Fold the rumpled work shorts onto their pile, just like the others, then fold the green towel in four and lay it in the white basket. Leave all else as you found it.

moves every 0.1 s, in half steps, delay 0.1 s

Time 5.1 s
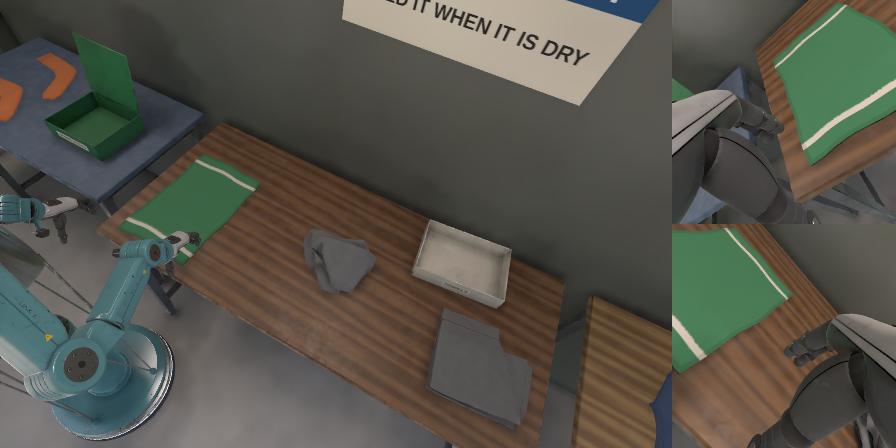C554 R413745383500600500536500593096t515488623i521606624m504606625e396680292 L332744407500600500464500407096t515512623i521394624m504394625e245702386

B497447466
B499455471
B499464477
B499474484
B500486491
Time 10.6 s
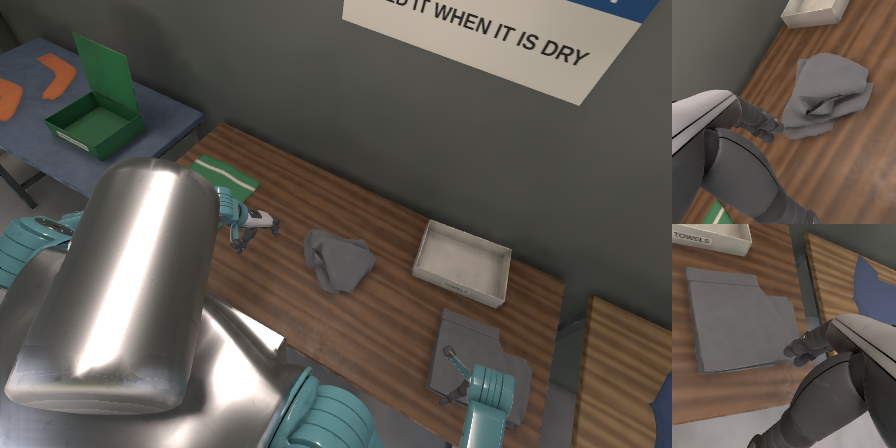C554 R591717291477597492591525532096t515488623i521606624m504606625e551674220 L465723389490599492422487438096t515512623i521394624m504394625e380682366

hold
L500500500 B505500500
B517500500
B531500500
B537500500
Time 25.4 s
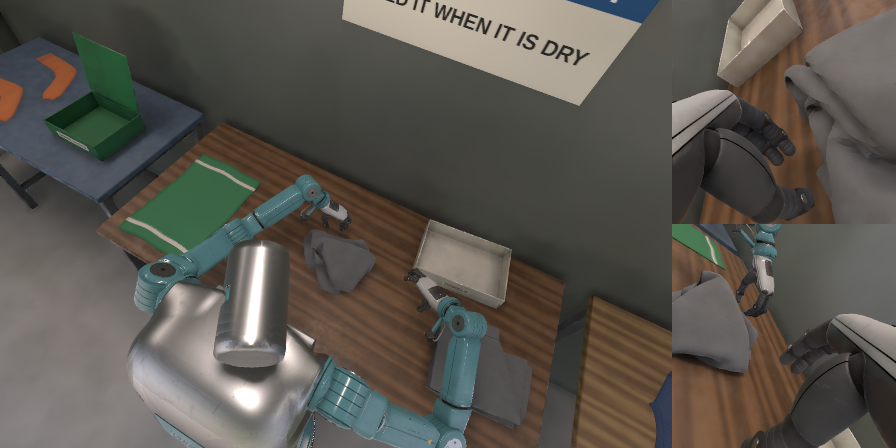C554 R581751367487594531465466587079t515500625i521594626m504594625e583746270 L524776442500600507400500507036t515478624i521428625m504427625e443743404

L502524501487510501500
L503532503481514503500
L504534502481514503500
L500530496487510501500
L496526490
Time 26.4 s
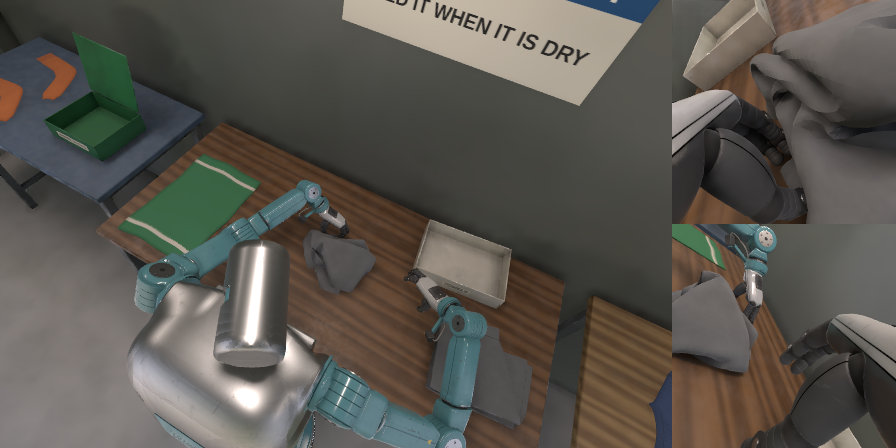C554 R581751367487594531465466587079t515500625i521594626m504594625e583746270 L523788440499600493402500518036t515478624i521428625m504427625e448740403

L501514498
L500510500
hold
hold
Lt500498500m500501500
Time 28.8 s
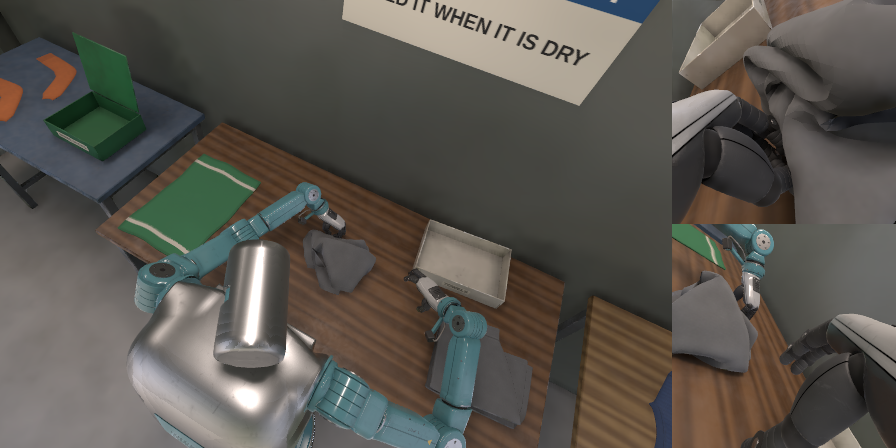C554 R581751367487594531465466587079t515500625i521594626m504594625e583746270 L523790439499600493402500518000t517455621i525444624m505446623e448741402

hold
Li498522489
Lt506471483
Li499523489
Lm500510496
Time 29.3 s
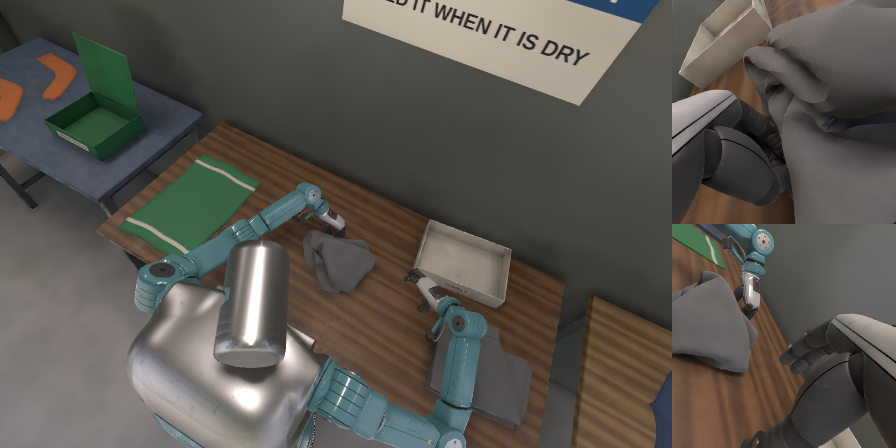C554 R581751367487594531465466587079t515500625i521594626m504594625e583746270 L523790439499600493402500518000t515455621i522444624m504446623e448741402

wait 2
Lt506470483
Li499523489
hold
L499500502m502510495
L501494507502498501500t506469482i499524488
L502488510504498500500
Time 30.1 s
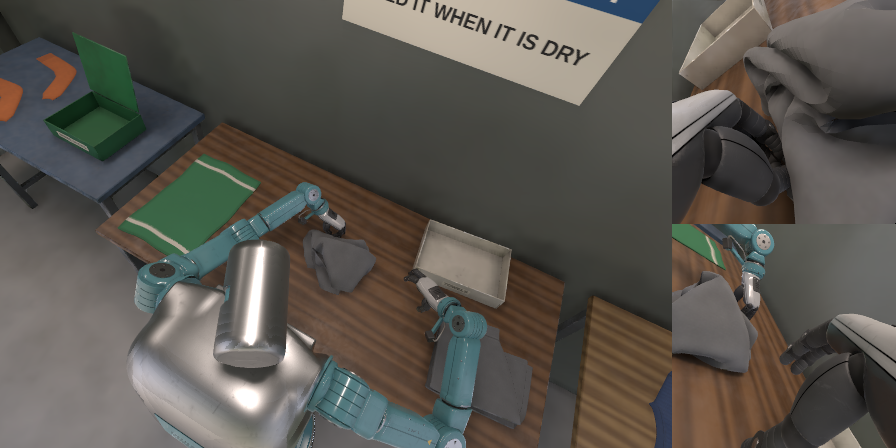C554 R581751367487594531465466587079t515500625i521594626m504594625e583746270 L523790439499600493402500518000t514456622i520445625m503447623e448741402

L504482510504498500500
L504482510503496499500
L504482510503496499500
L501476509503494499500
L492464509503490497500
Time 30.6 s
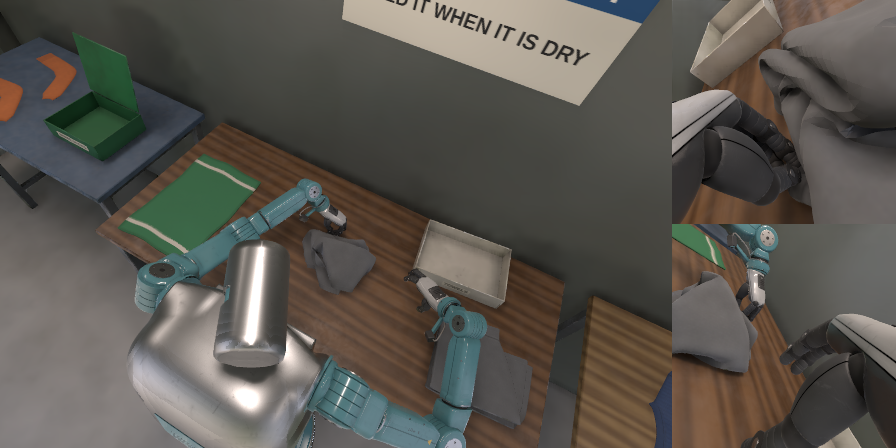C554 R581751367487594531465466587079t515500625i521594626m504594625e583746270 L524786442500600496401500515000t515456622i522445625m505447624e448739403

L482454507502484494500
L475450507502480494500
L478450506502480496500
L478452506502482496500
L480450507500482496500
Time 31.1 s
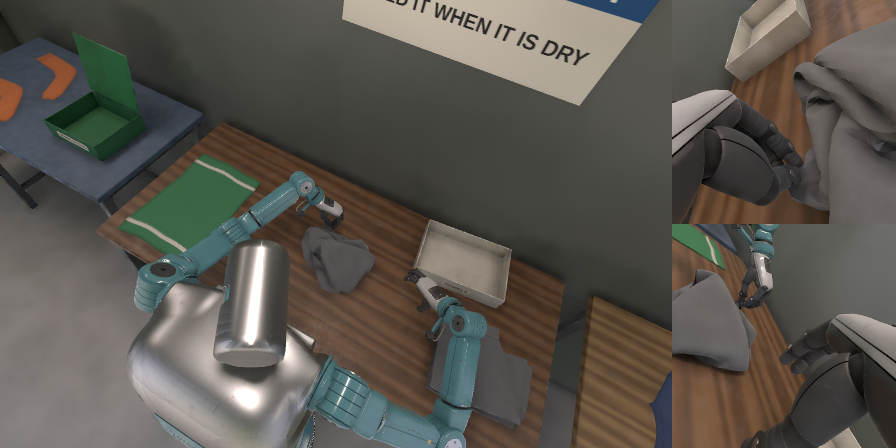C554 R581751367487594531465466587079t515500625i521594626m504594625e583746270 L520775444503600499400503501000t514456622i522445625m505447624e440743405

L477450508502480494500
L478450506502480494500
L478452506502482496500
L482458506502484496500
L492476503
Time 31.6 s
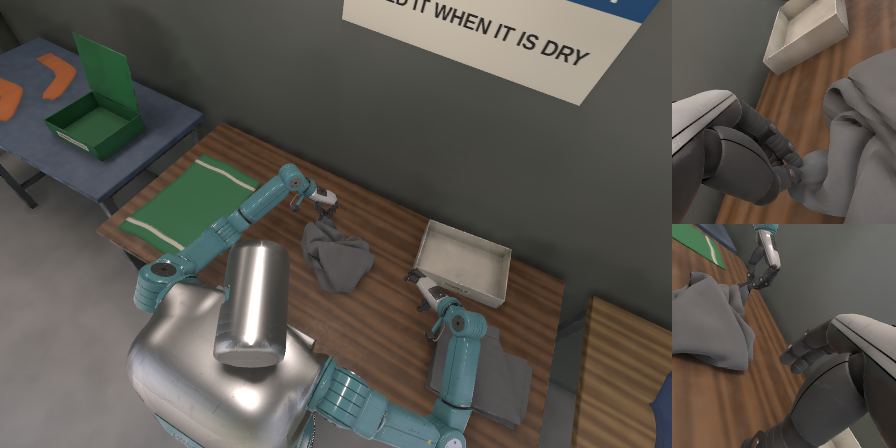C554 R581751367487594531465466587079t515500625i521594626m504594625e583746270 L514762446508600501402508484000t514456622i522446625m505447624e433744406

L497492501
hold
hold
L496474498500494496500
L494446498502488490500
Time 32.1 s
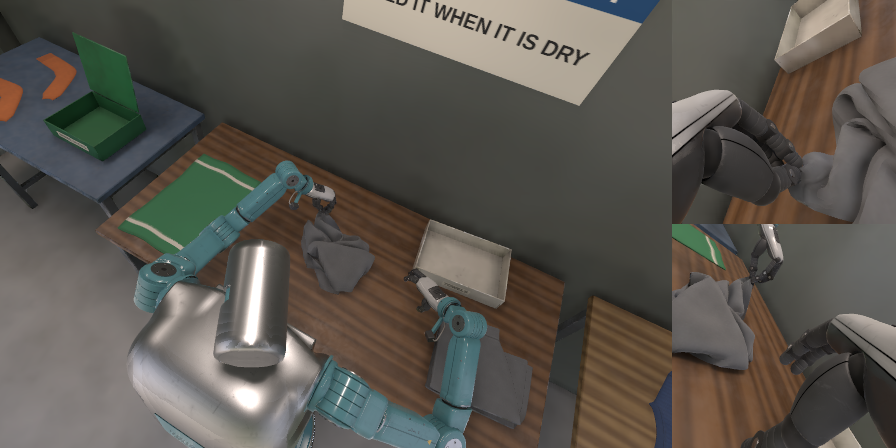C554 R581751367487594531465466587079t515500625i521594626m504594625e583746270 L513759446509600502402509480000t514456622i522446625m505447624e432744407

L492432499505486489500
L490432498505486489500
L491434496503486488500
L491434496503486488500
L493434497503486488500
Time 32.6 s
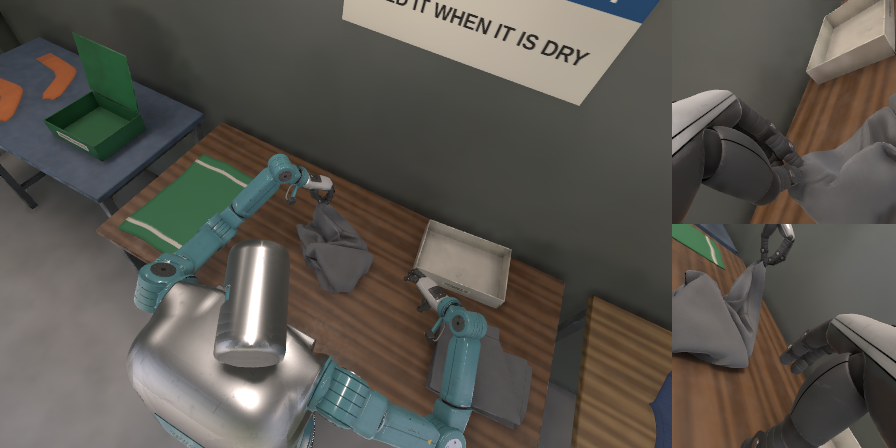C554 R582751367487594531465466587079t515500625i521594626m504594625e583746270 L511743446518598507407519469000t514456622i522446625m505447624e430743408

L493432497505486489500
L493432497505486489500
L491434496505486489500
L491434492505486487500
L489434485507486488500
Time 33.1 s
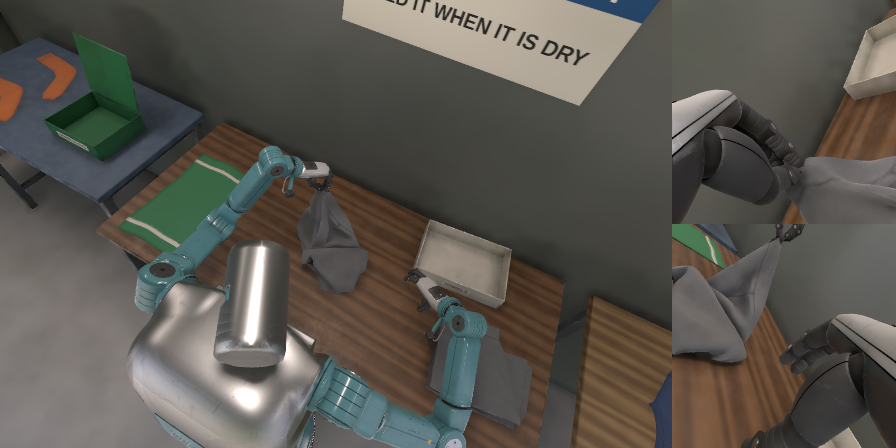C554 R581751367487594531465466587079t515500625i521594626m504594625e583746270 L510725445527595513414530459000t514456622i522446625m505447624e431738410

L489432480507488488500
L489432480507488490500
L491432481507488490500
L491432481507488488500
L489432480509488489500
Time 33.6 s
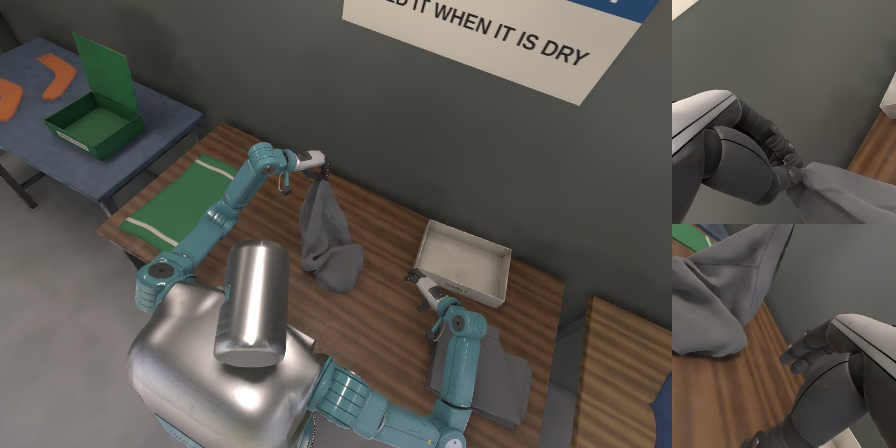C554 R581751367487594531465466587079t515500625i521594626m504594625e583746270 L507706440535591524424542451000t514456622i522446625m505447624e433732412

L489432480509490489500t506469482
L489432480507490490500
L489434480507488490500
L488434482507488488500
L490438483507488488500
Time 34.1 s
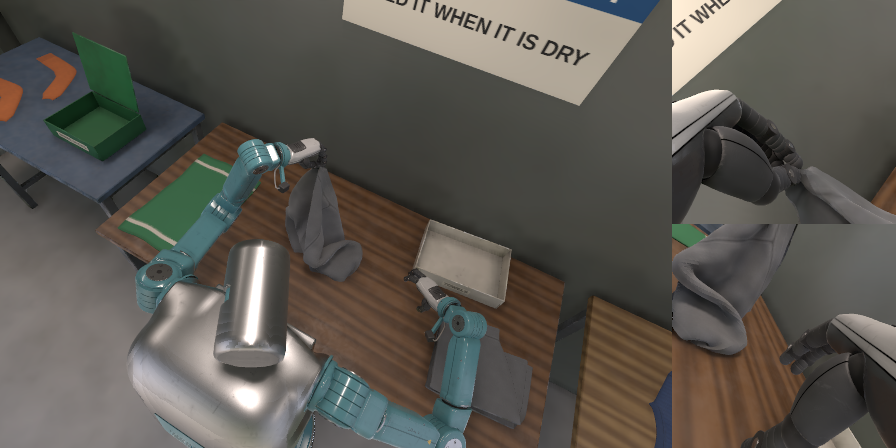C554 R581751367487594531465466587079t515500625i521594626m504594625e583746270 L505690436541585533433552447000t514456622i522447625m505447624e435725414

L494458489505492493500m500511494
hold
hold
hold
hold
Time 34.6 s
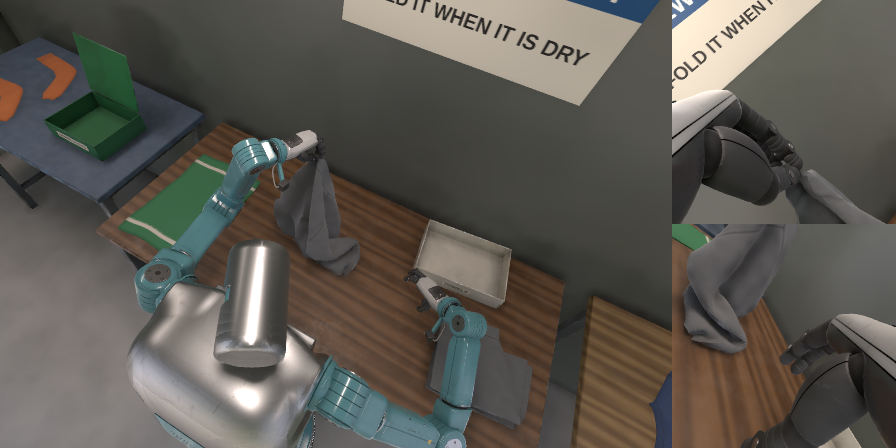C554 R582751367487594531465466587079t515500625i521594626m504594625e583746270 L503681434543582538439557445000t514456622i521447624m503447624e437720415

hold
hold
hold
hold
hold
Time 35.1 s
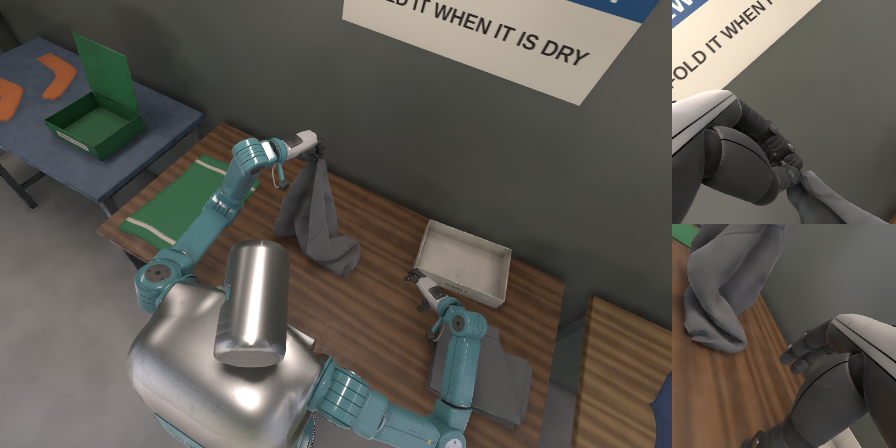C554 R581751367487594531465466587079t515500625i521594626m504594625e583746270 L503681434543582538439557445000t513456622i521447624m503447624e437720415

hold
hold
hold
hold
hold
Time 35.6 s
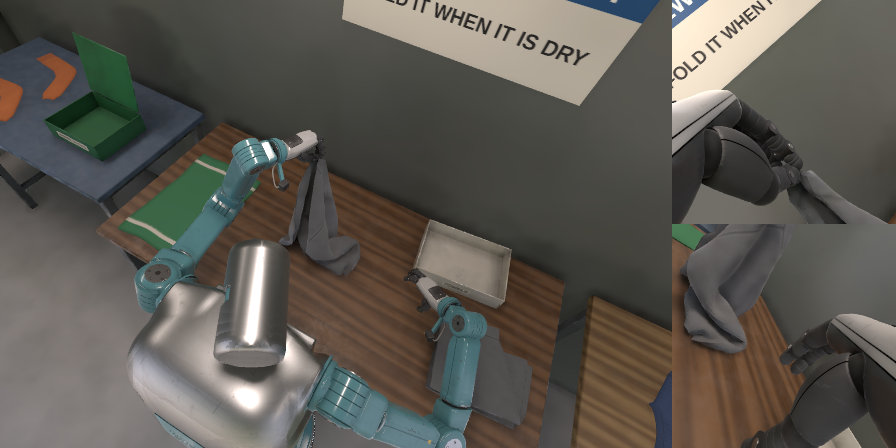C554 R581751367487594531465466587079t515500625i521594626m504594625e583746270 L503681434543582538439557445000t513456622i521447624m503447624e437720415

hold
hold
hold
hold
hold
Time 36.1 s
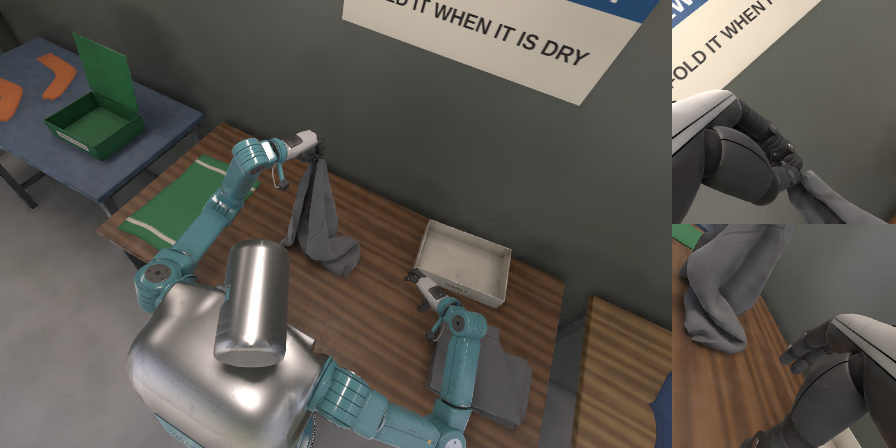C554 R581751367487594531465466587079t515500625i521594626m504594625e583746270 L503681434543582538439557445000t513456622i521447624m503447624e437720415

hold
hold
hold
hold
hold
hold
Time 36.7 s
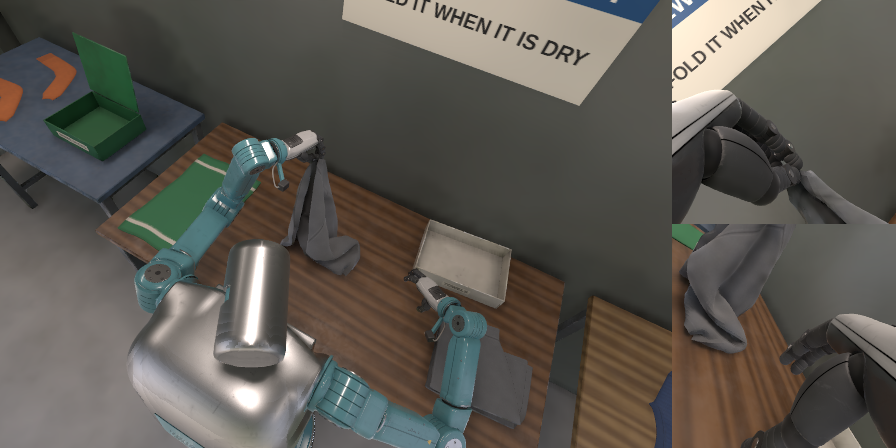C554 R581751367487594531465466587079t515500625i521594626m504594625e583746270 L503681434543582538439557445000t513456622i521447624m503447624e437720415

L513502479500502500500e497496501
L527506462500504500500e499490502
L533508453500504500500e509492499
L535508454500504500500e512492498
L535508454500506500500e506486501
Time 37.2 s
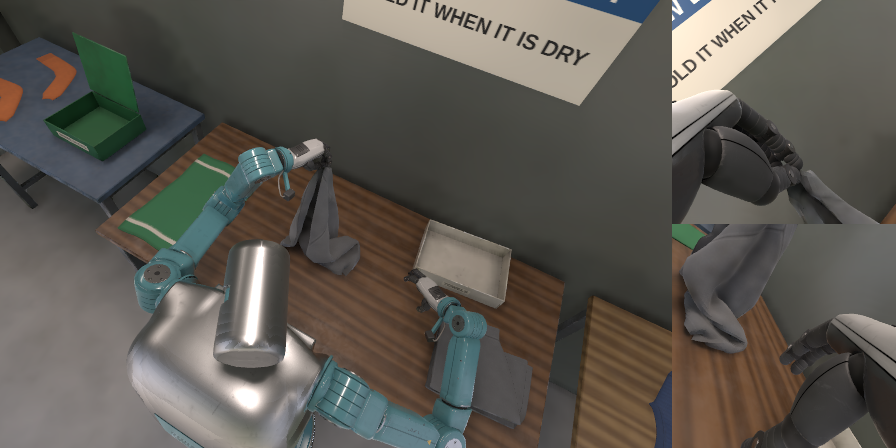C554 R581751367487594531465466587079t515500625i521594626m504594625e583746270 L509683427544582537438557447000t513456622i521447624m503447624e438719415

L533506453501506498500e504480502
L533508453500506500500e503480503
L535510454500506500500e506476501
L535510454e506474501
L531510457498504499500e506476501
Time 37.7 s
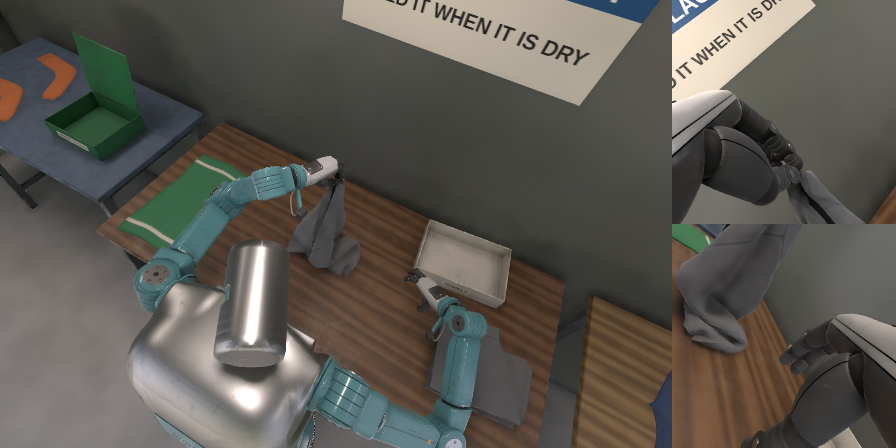C554 R582751367487594531465466587079t515500625i521594626m504594625e583746270 L518685415545582535435558450000t513456622i521447624m503447624e440714415

L516526472497504503500e491490505
L498544488496502505500e482510506
L490554498495502507500e479526504
L490556498495502507500
R500500500 L491554496495500507500
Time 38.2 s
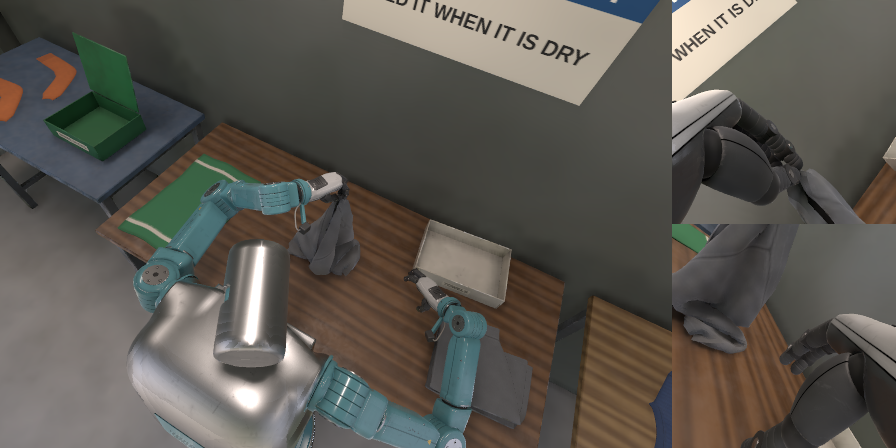C554 R581751367487594531465466587079t515500625i521594626m504594625e583746270 L520696409543585532432553450000t513456622i521447624m503447624e437715416

L487554499495498507500
L478544510495498507500
L467532521495498507500
L460526527496496505500
L460528527496496505500
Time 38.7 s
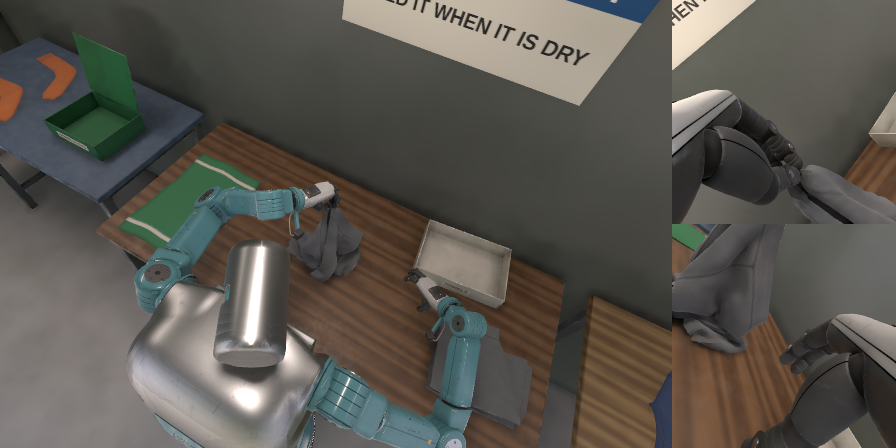C554 R581751367487594531465466587079t515500625i521594626m504594625e583746270 L514707412538588529430548447000t513456622i521447624m503447624e431721416

L460528527495496507500
L460526527495496507500
L460526527496496505500
L460526527498496506500
L460528527498496506500
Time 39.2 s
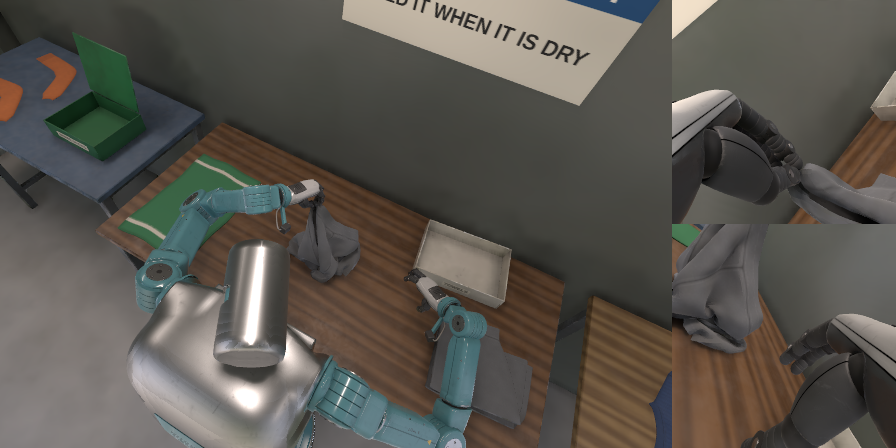C554 R581751367487594531465466587079t515500625i521594626m504594625e583746270 L503714419534590527431543442000t513456622i521447624m503447624e420726416

L462528527496496505500
L462526527495496507500
L462528527495496507500
L464530528496494505500
L468534530496494505500
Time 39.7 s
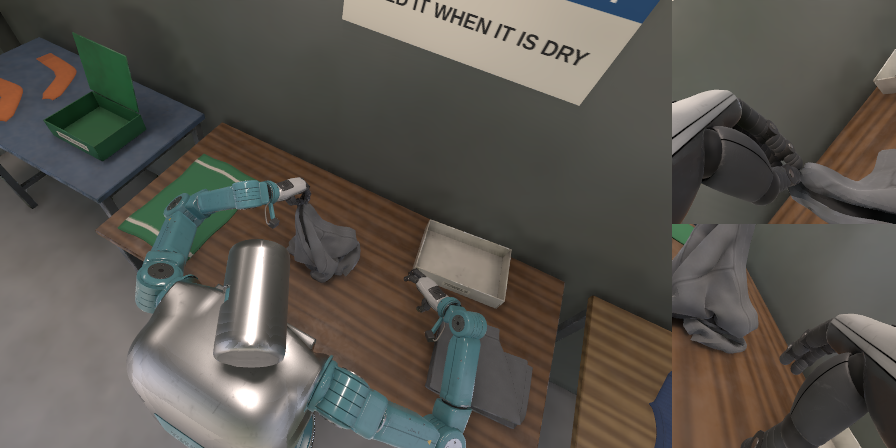C554 R581751367487594531465466587079t515500625i521594626m504594625e583746270 L493721426528593525431537438000t513455622i521447624m503447624e408730415

L470536531496494505500
L470538531495494507500
L470536531495494507500
L471536533494492504500
L471536531494494504500
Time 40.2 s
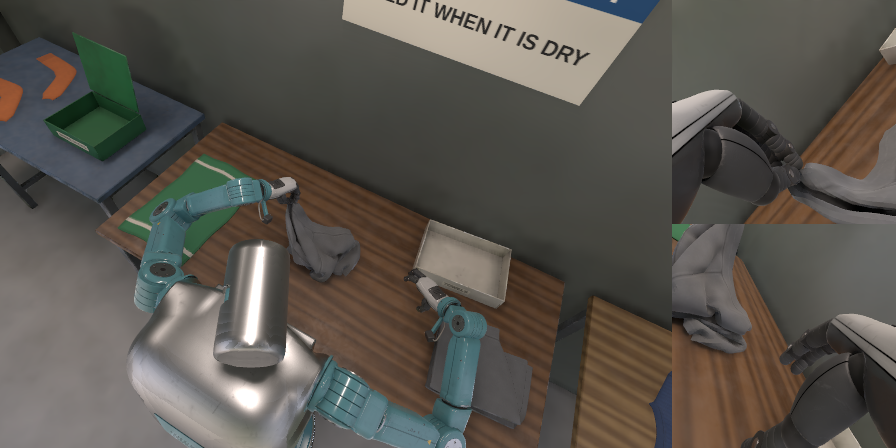C554 R581751367487594531465466587079t515500625i521594626m504594625e583746270 L485731433522595522433531433000t513455622i521447624m503447624e398733412

L470536531496494505500
L470536531496494505500
L470538531495494507500
L470538531495494507500
L470536531496494505500
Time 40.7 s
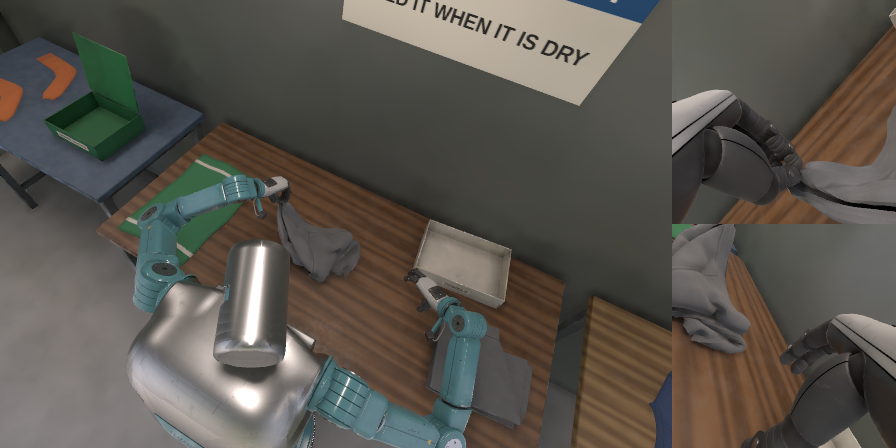C554 R581751367487594531465466587079t515500625i521594626m504594625e583746270 L476742442516597518435524428000t513455622i521447624m503447624e388736408

L470536531496494505500
L471536533496494505500
L471538531494492504500
L472534529496494505500
L481522518497496503500
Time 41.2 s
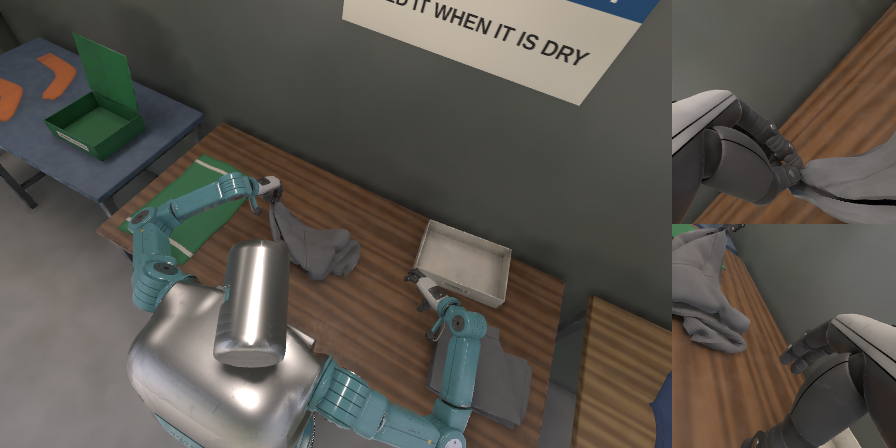C554 R581751367487594531465466587079t515500625i521594626m504594625e583746270 L469751449512598514439519423000t513455622i521447624m503447624e384736405

L492508508499498502500
hold
hold
hold
hold
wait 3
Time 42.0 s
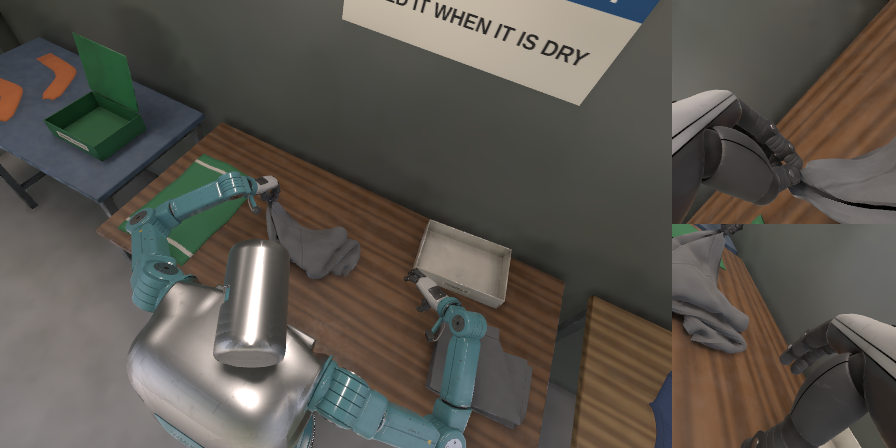C554 R581751367487594531465466587079t515500625i521594626m504594625e583746270 L467753451511598514439518423000t513455622i521447624m503447624e382737405

hold
R494502530495498496500t500504500i500497500m500496500
R487504562490496493500t500509500i500491500m500490500
R484504578487494495500t500511500i500489500m500488500
R484504578487494495500t500511500i500489500m500489500 L500500500
R485502576488494493500t500503500i500496500m500495500
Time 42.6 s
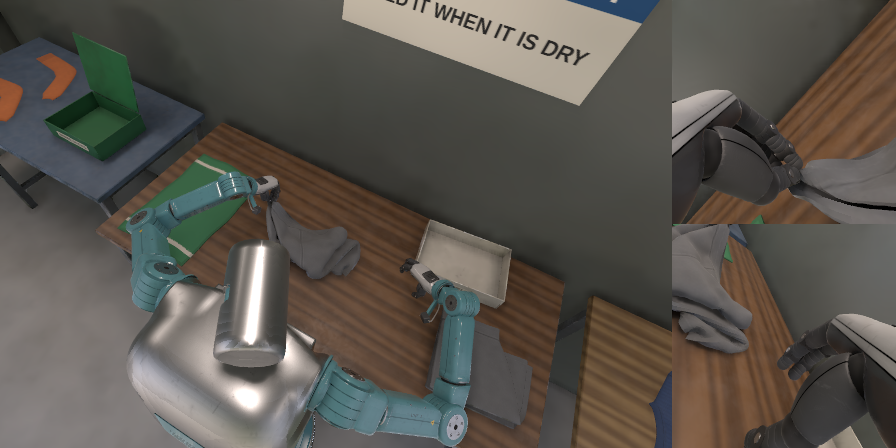C554 R579752379489596524461474588061t515509625i521585626m504584625e586744282 L467753451511598514439518423000t513455622i521447624m503447624e382737405

R485502576488496493500t500503500i500496500m500497500
R485504576490496493500t500499500i500499500m500499500
R483504575490494493500t500509499i500493499m500496499
R484504574487494495500t500501500i500498500m500499500
R484506574488494493500t500507499i500495499m500497499
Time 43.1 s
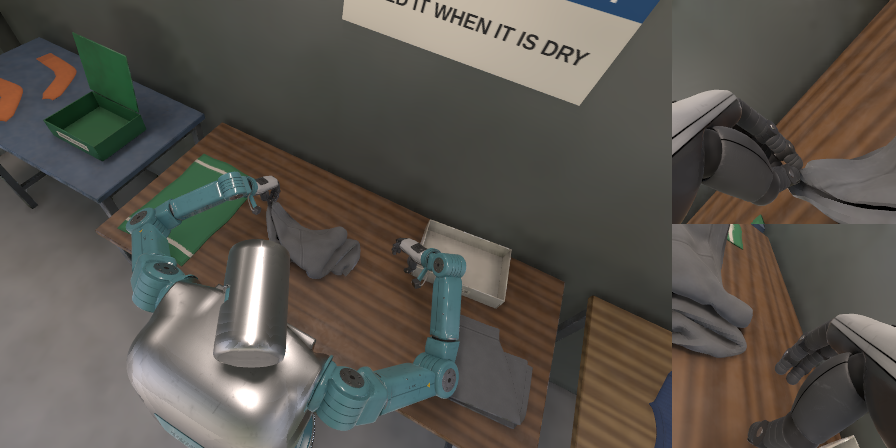C554 R575753398494599512455486588048t515515624i521578625m504579625e584741307 L467752451511598514439518423000t513455622i521447624m503447624e382737405

R484510574491494492500t500498500i500502500m500501500
R481514570491494490500
R482516568492494488500
R482518568492494488500
R481518570492494488500
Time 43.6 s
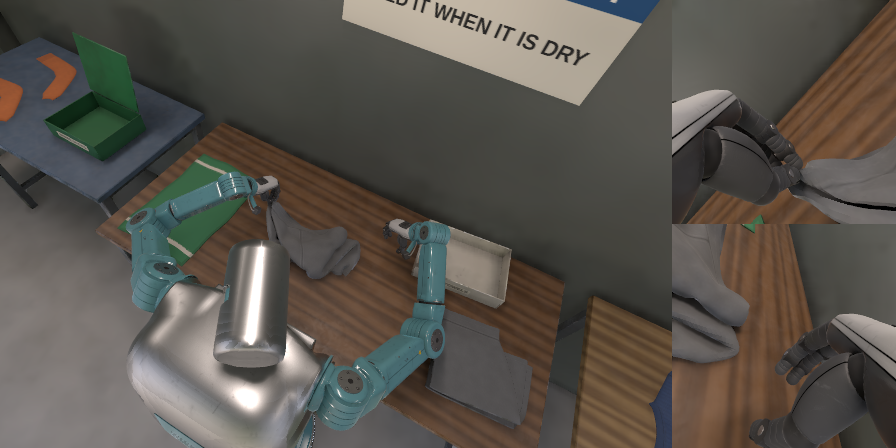C554 R571756416502600502450499586049t515515624i521579625m504579625e577734328 L467752451511598514439518423000t513455622i521447624m503447624e382737405

R479518569492494488500
R479516569494494489500
R481516564493494491500
R489510541496496494500
hold
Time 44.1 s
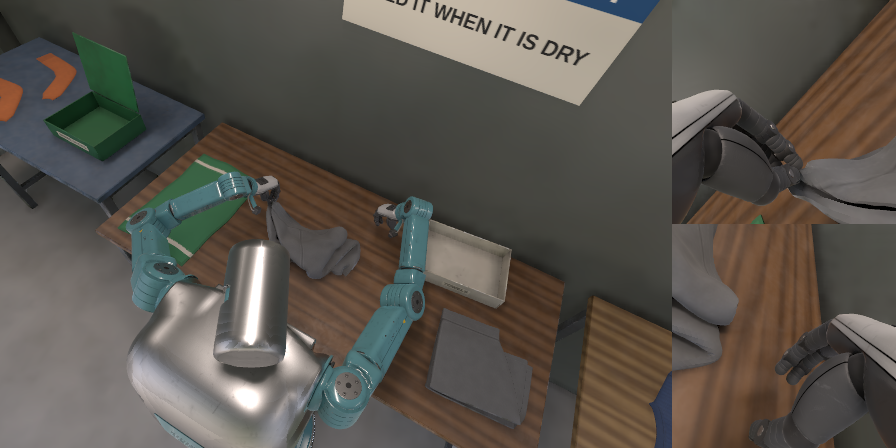C554 R566761433511599495445510583049t515514624i521579625m504579625e563722347 L467752451511598514439518423000t513455622i521447624m503447624e382737405

hold
hold
hold
R506498476505500504500t500494500i500506500m500506500 L514478488502506496500
R515496450509500508500t500490500i500510500m500510500 L529456473504510495500
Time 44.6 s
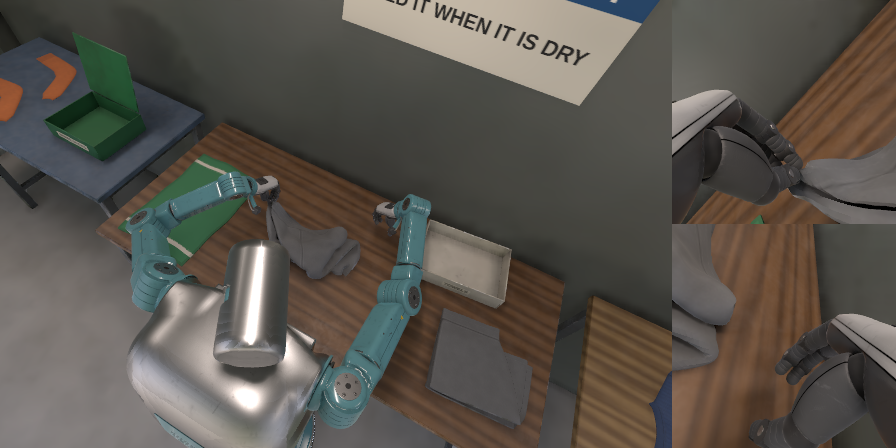C554 R566761434511599496445510583050t515514624i521579625m504579625e561720349 L467752451511598514439518423000t513455622i521447624m503447624e382737405

R522496433511500511500 L538444466507512494500
R519496434510500513500 L538444466507512494500
R516496437510500513500 L535444469508510492500
R518496438510498513500 L536444467508510492500
R519496436510498513500 L536446467507512494500
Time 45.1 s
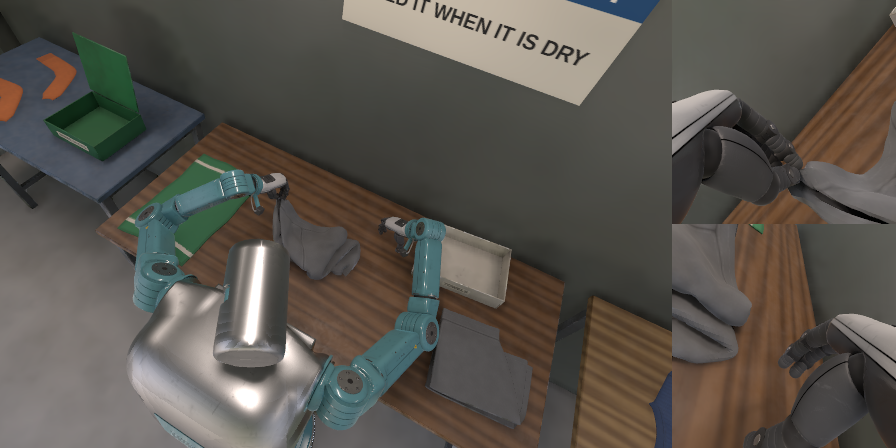C554 R570760418502600506445496583069t515505624i521589625m504589625e574734332 L477738443519596519433526431000t513455622i521447624m503447624e388735408

R518498438510500513500 L536446467505512493500
R517498440510500513500 L536446467506512492500
R518498438511498511500 L533444468508512492500
R514504436511498511500 L524442469508514492500
R510514435512500512500 L513442469506516492500
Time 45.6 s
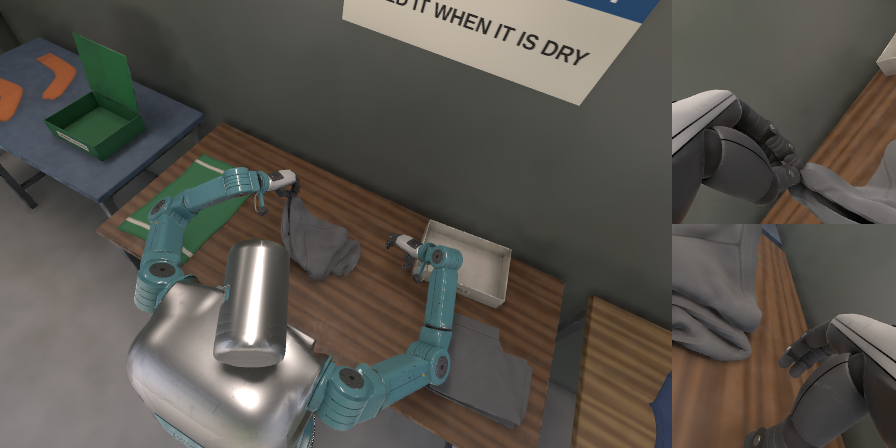C554 R575759402491598516445482582069t515505624i521589625m504589625e581742314 L486723434527594522428535440000t513455622i521447624m503447624e397731413

R507518433515500511500 L507442468507516490500
R507520433515500511500 L507440468507516490500
R507520433513500510500 L508440466507516490500
R507520433513500510500 L508440466507516490500
R507520433515498511500 L507440468507516490500
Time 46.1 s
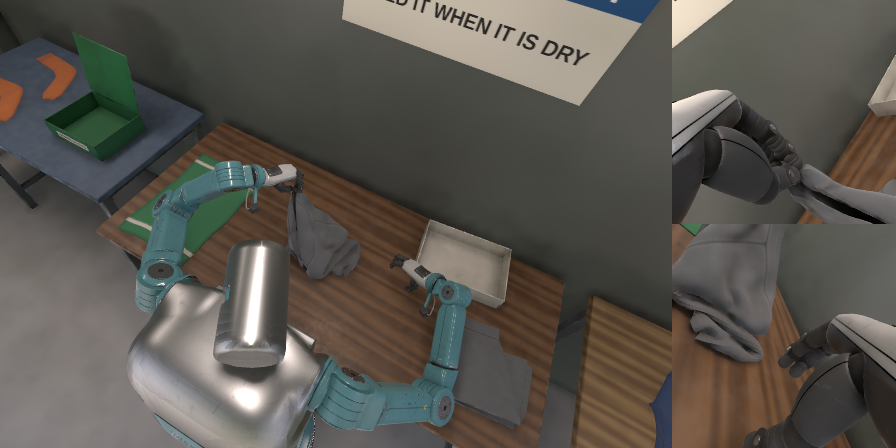C554 R576764383481594529448465578069t515505624i521589625m504589625e581751288 L489706425539589523423545455000t513455622i521447624m503447624e401725415

R507518438513498510500 L506444470505514489500
R506512461508500506500 L504466480503508493500
hold
L499498502
hold
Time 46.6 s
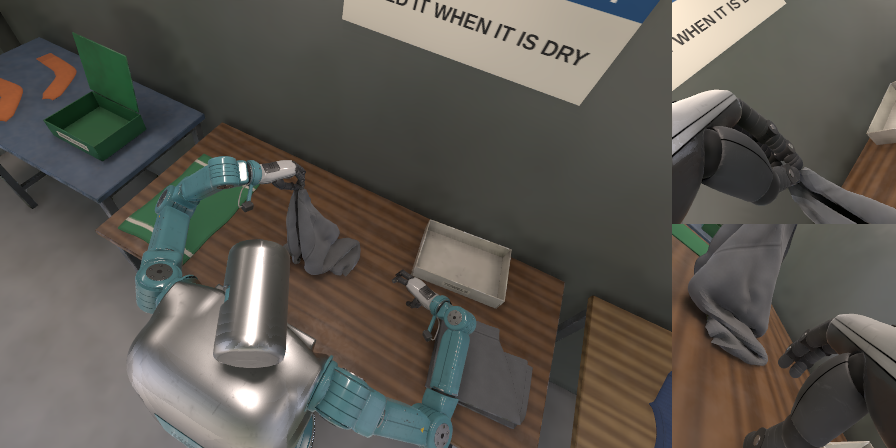C554 R577766375477590536450457575069t515505624i521589625m504589625e579753278 L491699421545586523423550461000t513455622i521447624m503447624e403723416

hold
hold
R498494499 L500494500
R498486499e500486500 L500486500e499486497
R500478500e498476499 L499476497e496476494
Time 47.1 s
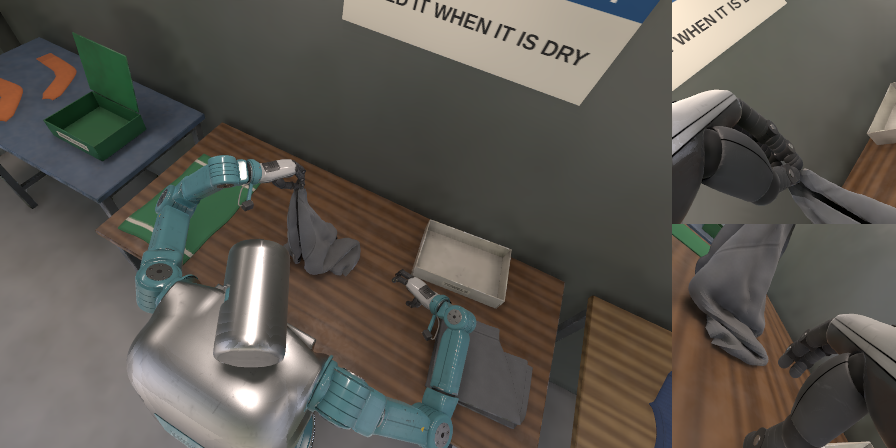C554 R577765375477591536450458575069t515505624i521589625m504589625e579753278 L491698421545586523423550461000t513455622i521447624m503447624e403722417

R501470498e496468500 L499468497e495468491
R500464500e495464502 L498464499e495462491
R500456500e497458503 L500456500e496454490
R500448500e497456503 L498448499e498450490
R498444499e497454503 L499444497e501448492
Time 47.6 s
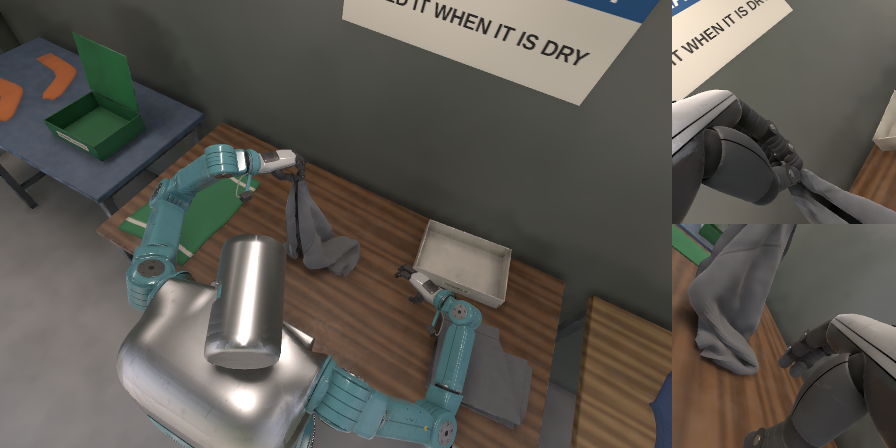C554 R577756375477591536450458575069t515505624i521589625m504589625e579744278 L490688421545586523423550461000t513455622i521447624m503447624e402713415

R500448500e497454503 L500448500e499450491
R500456500e496456500 L500454500e497454492
R500458500e496458500 L500456500e497456492
R500460500e496458500 L500458500e497458492
R500458500e496458500 L500458500e497458492
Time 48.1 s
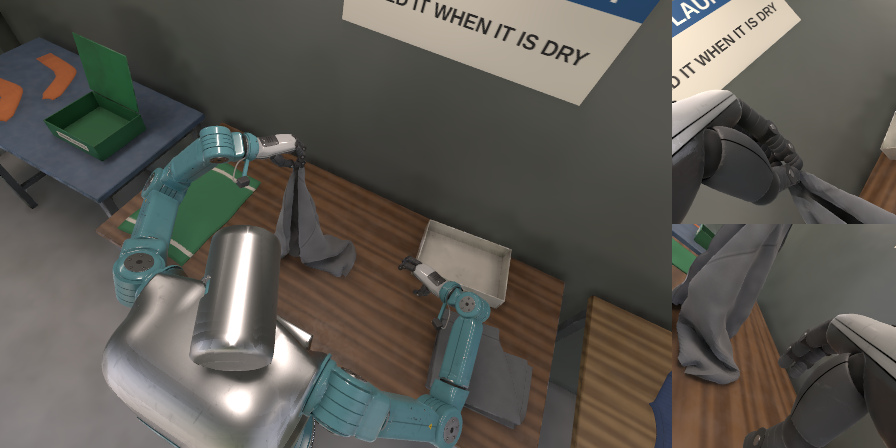C554 R577743375477591536450458575069t515505624i521589625m504589625e578733279 L490675421545586522423550461000t513455622i521447624m503447624e402701412

R500460500e496458500 L501458498e497458492
R500458500e496458500 L500456500e497456492
R500458500e495458502 L500456500e497458492
R500456500e496456500 L498456499e499456493
R500458500e496456500 L500456500e499456493
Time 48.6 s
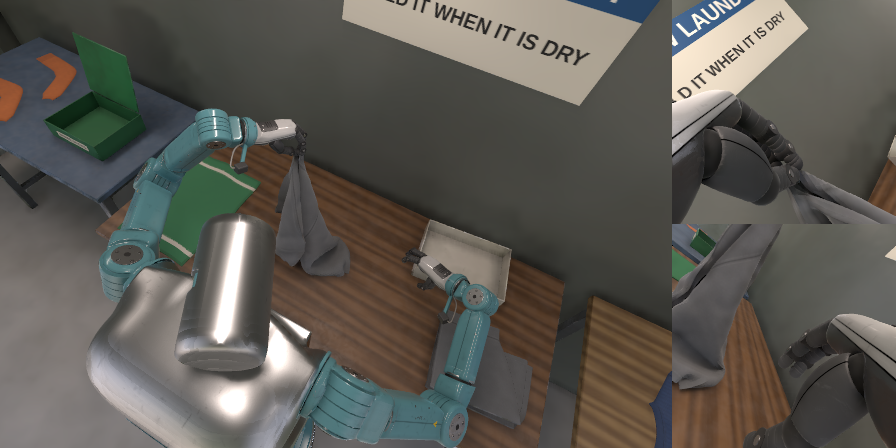C554 R577732375477591536450458575069t515505624i521589625m504589625e577721280 L490664421545586523423550461000t513455622i521447624m503447624e401689410

R500456500e497456501 L500454500e498454495
R500460500e496458500 L500460500e498458495
R500458500e496458500 L500458500t507469482e498458495
R500460500e496458500 L500458500e498458495
R500456500e497456501 L500454500e500456496
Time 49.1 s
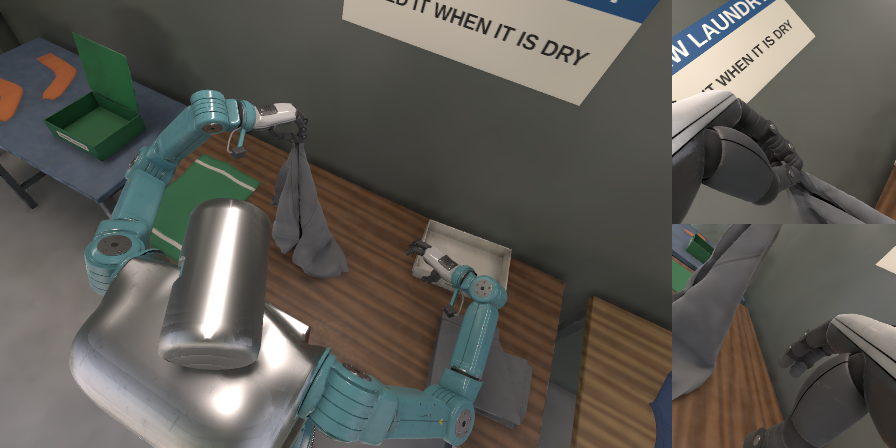C554 R577721375477591536450458575069t515505624i521589625m504589625e576710280 L491653421545586523423550461000t513455622i521447624m503447624e401678409

R500458500e497458501 L500458500e500458496
R500460500e497460501 L500460500e498460495
R500462500e497460501 L500460500e500460496
R500458500e497458501 L498456499e500458496
R500458500e497458501 L498456499e500456496
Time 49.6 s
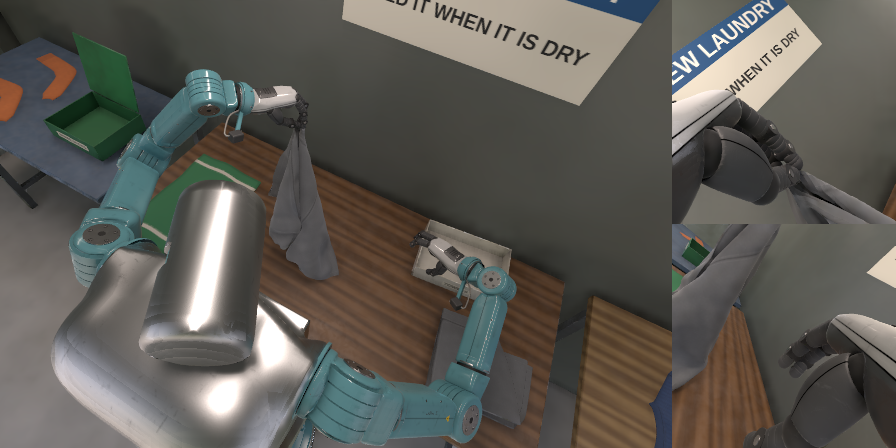C554 R577709375477591535450458575069t515505624i521589625m504589625e575697280 L491642421545586523423550461000t513455622i521447624m503447624e401665407

R500460500e497458501 L500458500e499458497
R500460500e497458501 L500458500e499458497
R500458500e497458501 L500456500e499456497
R501458498e497458501 L500456500e499456497
R501458498e497458501 L500456500e501458498
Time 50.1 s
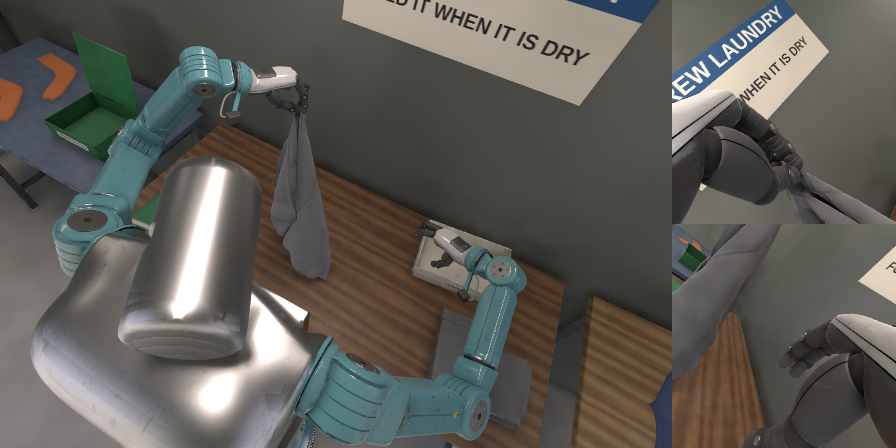C554 R577699375477591536450458575069t515505624i521589625m504589625e574688281 L491632421545586523423550461000t513455622i521447624m503447624e400656407

R500458500e497458501 L500458500e501458498
R500462500e497460503 L500462500e499460497
R500470500e495462502 L500468500e495464496
R500478500e496472500 L498476499e497474497
R500486500e497484501 L498484499e499486497
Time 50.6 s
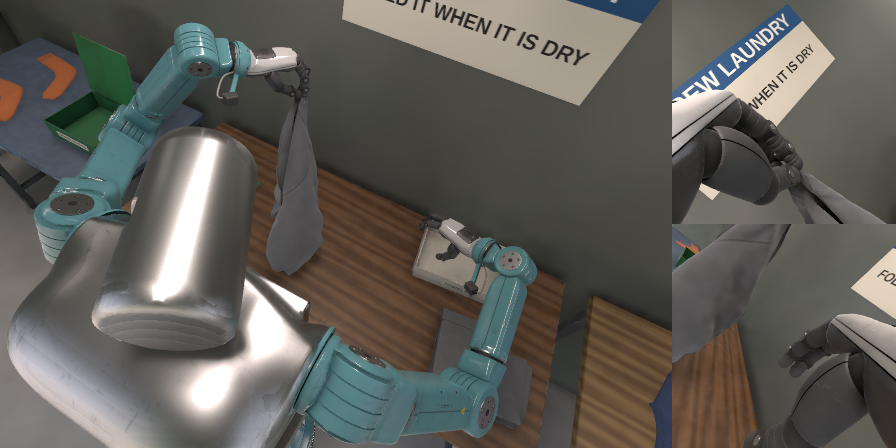C554 R577690375477591535450458575069t515505624i521589625m504589625e573677281 L491622421545586522423550461000t513455622i521447624m503447624e400646406

L500494500
R500498500
hold
hold
hold
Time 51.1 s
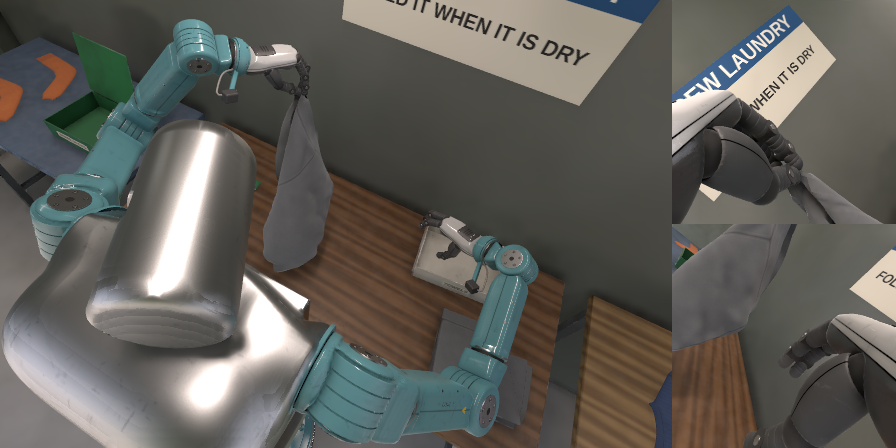C554 R577689375477591535450458575069t515505624i521589625m504589625e573676281 L491622421545586523423550461000t513455622i521447624m503447624e400644406

hold
hold
hold
hold
hold
